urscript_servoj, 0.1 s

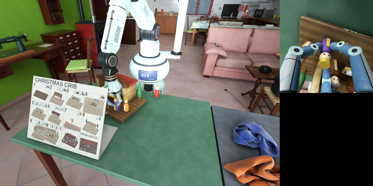R joints 19 42 105 13 29 99, 462 -146 75, 2 8 -100, -65 -76 -8, 21, tips 0 -18 146, 16 9 146, -17 10 146. Torso joints 311. Base. Camera 1088 76 559, -84 -11 -54, -14 99 0
servoj([0.3401, 0.7273, 1.8331, 0.2294, 0.5143, 1.7364])
rq_move(217)
set_thumb([0.000, -0.018, 0.146])
set_index([0.016, 0.009, 0.146])
set_middle([-0.017, 0.010, 0.146])
set_torso([0.311])
set_base([0.000, 0.000, 0.0000])

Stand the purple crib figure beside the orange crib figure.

servoj([0.3402, 0.7286, 1.8331, 0.2296, 0.5128, 1.7355])
rq_move(241)
set_thumb([0.000, -0.017, 0.146])
set_index([0.015, 0.009, 0.146])
set_middle([-0.016, 0.010, 0.146])
set_base([0.000, 0.000, -0.0002])
